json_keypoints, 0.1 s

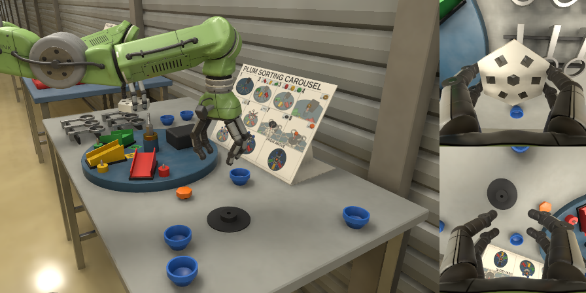R 559 -377 155, 0 0 -100, -53 85 0, 51, tips 19 -33 147, 18 34 147, -18 34 146, -18 -34 147. L 586 283 116, 0 0 -100, 0 100 0, 102, tips 18 60 148, 18 -58 147, -18 -58 147, -18 60 147. Base. Camera 159 -1019 489, 49 78 -39, 85 -53 0
{"right": {"points": [558.7, -377.4, 274.6, 578.2, -407.5, 154.7, 540.2, -347.0, 154.6], "thumb": [18.9, -33.5, 147.0], "index": [18.4, 34.0, 147.0], "middle": [-18.4, 33.8, 146.2], "ring": [-18.4, -34.2, 146.9]}, "left": {"points": [585.8, 283.0, 236.0, 586.4, 344.0, 116.0, 585.8, 222.2, 115.9], "thumb": [18.4, 60.2, 147.8], "index": [18.4, -57.7, 147.3], "middle": [-18.4, -57.6, 147.3], "ring": [-18.4, 59.9, 147.2]}, "base": [0.0, 0.0, 0.000]}

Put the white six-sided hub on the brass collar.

{"right": {"points": [560.3, -377.9, 273.4, 579.4, -407.6, 153.4, 541.8, -347.6, 153.4], "index": [18.4, 33.9, 147.0], "middle": [-18.4, 33.3, 146.1], "ring": [-18.4, -34.2, 147.0]}, "left": {"points": [587.4, 282.4, 236.1, 587.8, 335.8, 116.2, 587.3, 229.3, 116.0], "thumb": [18.4, 36.2, 148.8], "index": [18.4, -18.6, 144.4], "middle": [-18.4, -19.5, 145.3], "ring": [-18.4, 17.9, 145.2]}}
